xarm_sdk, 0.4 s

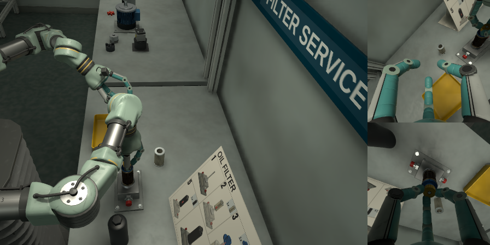R 527 10 161, 0 -1 -100, 7 100 -1, 18, tips 0 -18 146, 9 17 145, -14 2 144. L 525 229 255, 71 -29 -64, -37 -93 0, 41, tips 0 29 146, 25 -15 146, -25 -15 146. Base. Camera 521 -607 931, 20 70 -68, 98 -19 10
right.set_servo_cartesian([527.1, 10.0, 160.7, -179.7, 0.0, 175.9])
right.set_gripper_position(109)
right.move_thumb(0.0, -17.9, 145.5)
right.move_index(9.1, 16.8, 144.8)
right.move_middle(-14.1, 2.5, 143.9)
left.set_servo_cartesian([524.7, 229.3, 254.5, 179.7, -49.8, -21.5])
left.set_gripper_position(248)
left.move_thumb(0.0, 28.7, 146.3)
left.move_index(24.7, -14.6, 146.5)
left.move_middle(-24.7, -14.6, 146.5)
base.move(0.0, 0.0, 0.0)

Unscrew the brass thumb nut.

right.set_servo_cartesian([524.3, 10.8, 162.4, -180.1, -0.3, 234.9])
right.set_gripper_position(15)
right.move_thumb(0.0, -2.6, 137.7)
right.move_index(1.4, -12.3, 132.6)
right.move_middle(4.8, 6.3, 136.2)
left.set_servo_cartesian([523.8, 230.0, 254.9, 179.9, -49.9, -21.7])
left.set_gripper_position(249)
left.move_index(25.0, -14.9, 146.6)
left.move_middle(-25.0, -14.9, 146.6)
base.move(0.1, 0.1, 0.0)
